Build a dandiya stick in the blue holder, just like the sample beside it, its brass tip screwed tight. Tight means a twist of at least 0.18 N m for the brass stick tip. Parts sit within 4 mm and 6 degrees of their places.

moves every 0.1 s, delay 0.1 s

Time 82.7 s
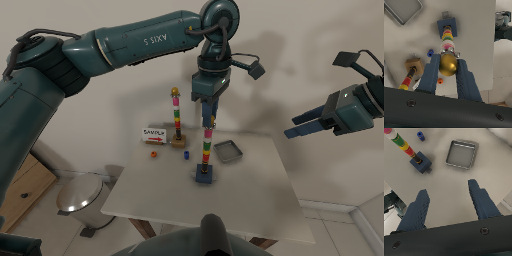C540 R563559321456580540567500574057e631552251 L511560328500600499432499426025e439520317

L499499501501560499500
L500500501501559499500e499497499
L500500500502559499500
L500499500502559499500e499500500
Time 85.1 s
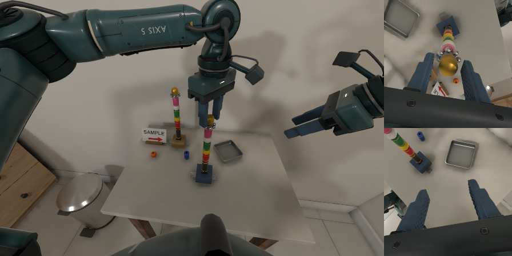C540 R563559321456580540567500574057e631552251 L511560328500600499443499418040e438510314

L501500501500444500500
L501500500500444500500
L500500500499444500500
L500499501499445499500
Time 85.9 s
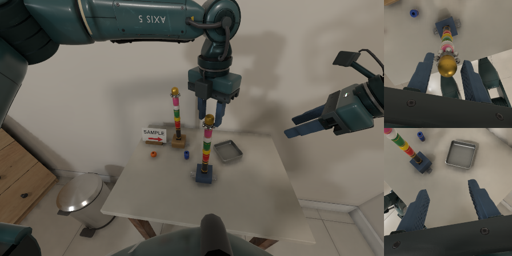C540 R563559321456580540567500574057e631552251 L511560329500600500588500453040e439502310

L499500501500444500500
L499500500499445500500
L500500500499445500500
L500500500499444500500e505484490
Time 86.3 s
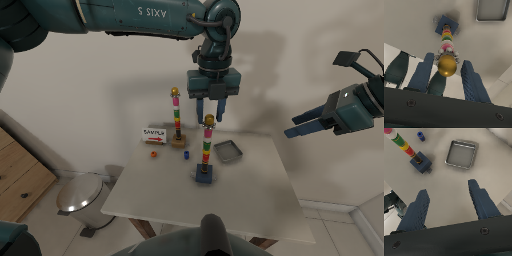C540 R563559321456580540567500574057e631552251 L511560329500600500594500534040e440497307

L500500500500444500500
L500499500500444500500
L500500499499444500500
L500500499499448499500e509483485
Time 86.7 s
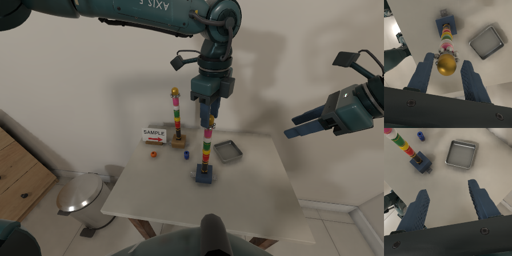C540 R563559321456580540567500574057e631552251 L511560329499600500537500593040e443490302

L500500500500468499500
L500499500500489500500
hold
L500500500500500500500
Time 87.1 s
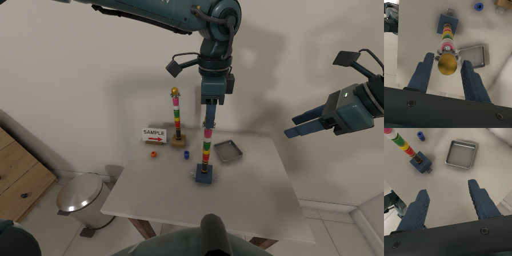C540 R563559321456580540567500574057e631552251 L511560328500600500509500600040e444487299

hold
hold
L500501500
L500502499500500500460
hold
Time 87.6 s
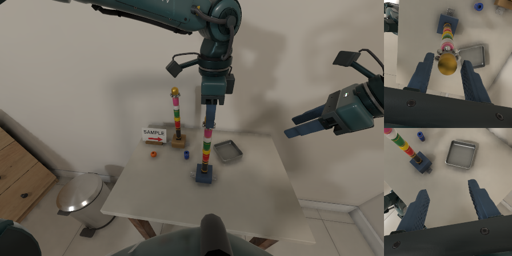C540 R563559321456580540567500574057e631552251 L511560328500600500509500600040e444487299

hold
hold
hold
hold
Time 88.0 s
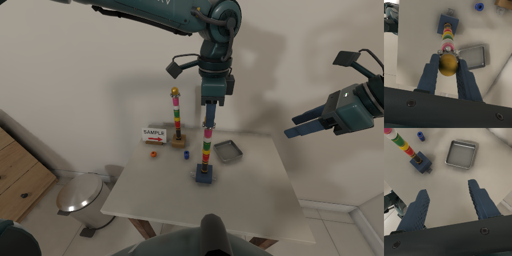C540 R563559321456580540567500574057e631552251 L511560328500600500509500600025e444487299

L500500500500504500500
L500500500500523500500
L500500500500544500500
L500500500501554500500
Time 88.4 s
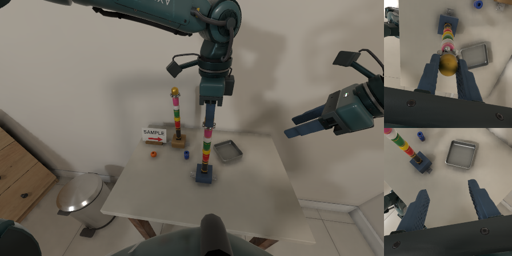C540 R563559321456580540567500574057e631552251 L511560328500600500532500595025e443489301

L500500500501555500500
L500500501501556500500
L500500501501556500500
L500500500502556500500e496510507
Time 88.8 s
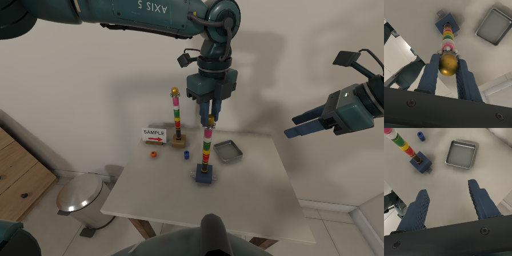C540 R563559321456580540567500574057e631552251 L511560328500600499592501540025e440497306

L500500500502555499500
L501500500501555499500
L501500501501556500500
L500500500501556499500
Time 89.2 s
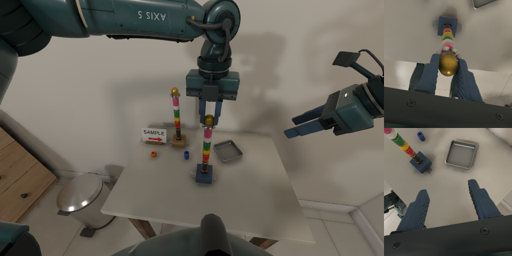C540 R563559321456580540567500574057e631552251 L511561328499600499591500459025e439502310

L500500500501556499500e496511505
L500500500501555499500
L501500500501555500500
L500500500501556500500
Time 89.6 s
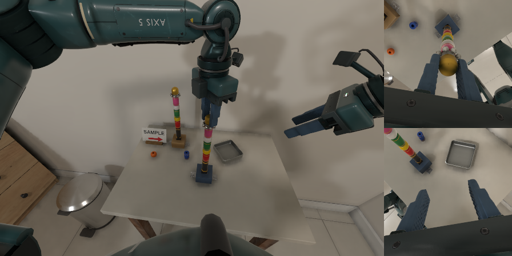C540 R563558321456580540567500574057e631552251 L511560328500600500531500405025e438507312

L500500500501556499500
L500500500501556499500e499509504
L500500500501556500500
L501500500501556500500
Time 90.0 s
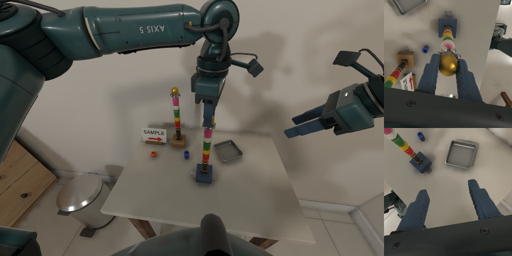C540 R563559321456580540567500574057e631552251 L511561328500600499450499414025e438512314

L500500500501556499500
L500500501501556499500e500508503
L500500501501556499500
L501501500501555499500
